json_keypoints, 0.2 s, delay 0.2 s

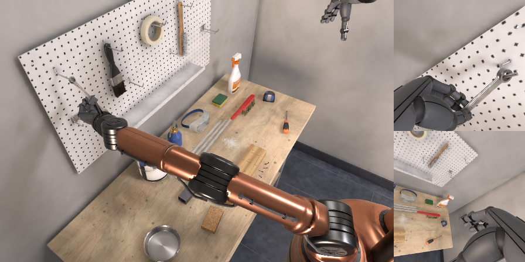R 426 55 829, 0 0 -100, 100 0 0, 81, tips 13 -10 103, 18 89 104, 3 90 105, -11 90 102. L 535 752 609, 99 -7 8, -10 -87 48, 0, tips 12 -35 104, 19 -47 104, 4 -47 105, -8 -37 47. Camera -223 548 1190, 68 -12 -72, -19 -98 -1
{"right": {"points": [425.8, 55.3, 948.8, 375.5, 55.3, 828.8, 476.1, 55.4, 828.8], "thumb": [12.5, -10.3, 103.3], "index": [17.8, 89.0, 104.3], "middle": [3.3, 89.6, 105.3], "ring": [-10.6, 89.9, 102.2]}, "left": {"points": [415.6, 760.6, 599.5, 534.0, 743.2, 613.5, 536.0, 760.6, 604.0], "thumb": [11.8, -34.8, 103.9], "index": [19.5, -46.9, 104.1], "middle": [4.2, -46.5, 104.6], "ring": [-8.4, -36.6, 46.9]}}

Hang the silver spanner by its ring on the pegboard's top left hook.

{"right": {"points": [425.8, 55.4, 948.7, 375.5, 55.4, 828.7, 476.1, 55.5, 828.7]}, "left": {"points": [430.4, 786.8, 586.5, 547.9, 767.1, 603.6, 550.3, 785.7, 596.8], "thumb": [13.2, -50.0, 97.7], "index": [18.2, -40.7, 101.9], "middle": [4.2, -37.6, 100.1]}}
